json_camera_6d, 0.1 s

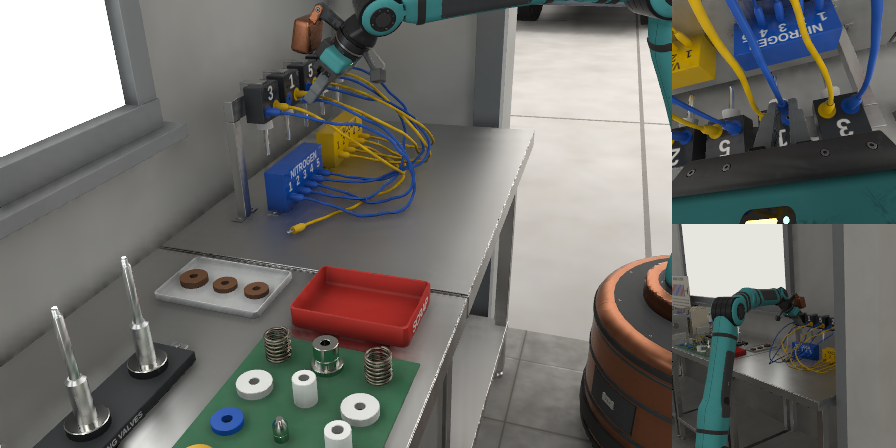R -46 -259 1302, -55 61 57, -38 43 -82, 13. Camera 1349, -6 -90 -44
{"arm": {"position": [-0.046, -0.259, 1.302], "rotation": [0.746, 0.666, 0.005, -0.376, 0.427, -0.823], "gripper": 0.013}}

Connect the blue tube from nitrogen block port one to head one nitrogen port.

{"arm": {"position": [-0.049, -0.260, 1.304], "rotation": [0.745, 0.667, 0.005, -0.376, 0.426, -0.823], "gripper": 0.000}}
